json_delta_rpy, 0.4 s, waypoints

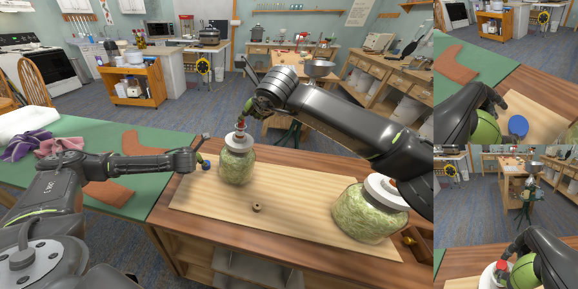R 568 149 296, 15 54 -83, 97 -25 0, 7, tips 16 31 124, 16 61 125, 7 45 62, -10 43 56, -22 42 51. L 524 303 73, 52 -25 -82, -42 -91 0, 29, tips 15 -16 124, 15 -77 126, 7 -44 74, -10 -40 66, -21 -39 59. Base. Camera 102 38 558, 71 32 -63, 41 -91 0

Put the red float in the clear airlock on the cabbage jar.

{"right": {"position": {"x": 0.5, "y": 0.4, "z": -12.0}, "rotation": {"roll": -0.1, "pitch": 0.1, "yaw": 0.2}, "grip": 0.00, "thumb": {"thumb_x": 1.0, "thumb_y": 10.6, "thumb_z": -2.9}, "index": {"index_x": 1.4, "index_y": -10.3, "index_z": -3.1}, "middle": {"middle_x": -0.1, "middle_y": -0.3, "middle_z": 0.2}, "ring": {"ring_x": -0.2, "ring_y": 0.3, "ring_z": -0.1}, "little": {"little_x": 0.4, "little_y": 0.0, "little_z": -0.1}}, "left": {"position": {"x": 0.2, "y": 0.3, "z": 0.0}, "grip": 0.29, "thumb": {"thumb_x": 0.1, "thumb_y": -0.1, "thumb_z": 0.0}, "middle": {"middle_x": 0.0, "middle_y": 0.0, "middle_z": 0.1}, "ring": {"ring_x": 0.0, "ring_y": 0.0, "ring_z": -0.9}, "little": {"little_x": 0.3, "little_y": 0.0, "little_z": 0.1}}, "base": {"forward": -0.1, "left": -0.2, "turn_left": 0.0}}
